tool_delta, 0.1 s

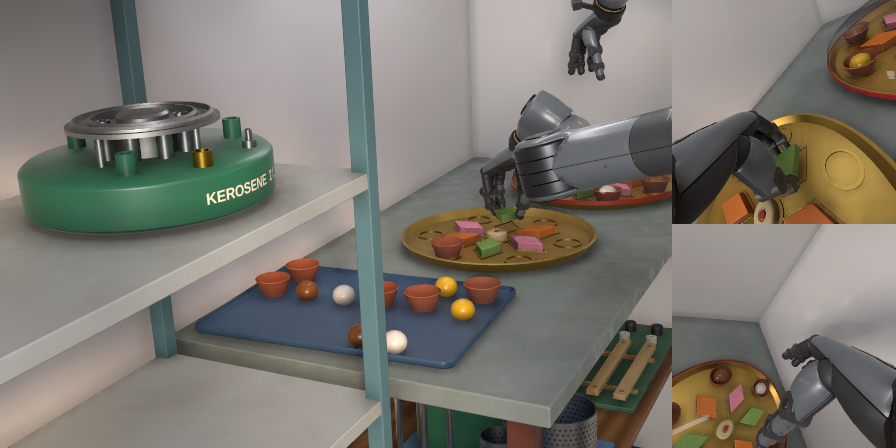R 518 320 2094, 0 100 -2, -19 2 98, 96, tips 17 -13 122, 29 106 123, 6 107 125, -18 107 121. L 295 525 1792, 0 100 0, 60 0 -80, 34, tips 17 -20 123, 26 -71 125, 6 -71 124, -13 -42 60. Base. Camera 568, -2 29 96, 100 7 0

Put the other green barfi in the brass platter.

R500500500 L500498514500500499485t500495499i500503499m500502499r500500500 B500500500
